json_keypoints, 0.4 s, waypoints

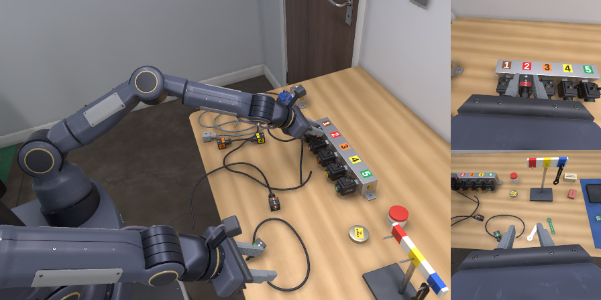R 451 -333 224, 71 -1 -71, 0 -100 0, 46. L 819 49 103, 77 -7 -64, -13 -99 -5, 27. Camera 351 -639 835, 17 70 -69, 92 -37 -15
{"right": {"points": [366.3, -332.0, 308.5, 451.2, -299.9, 223.5, 451.0, -365.6, 223.8]}, "left": {"points": [726.7, 56.6, 180.0, 815.8, 25.5, 102.3, 821.8, 72.1, 104.7]}}

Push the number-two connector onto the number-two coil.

{"right": {"points": [366.4, -332.2, 308.5, 451.3, -300.1, 223.5, 451.1, -365.7, 223.8]}, "left": {"points": [727.8, 59.9, 179.9, 818.4, 37.9, 103.7, 821.0, 58.2, 103.7]}}
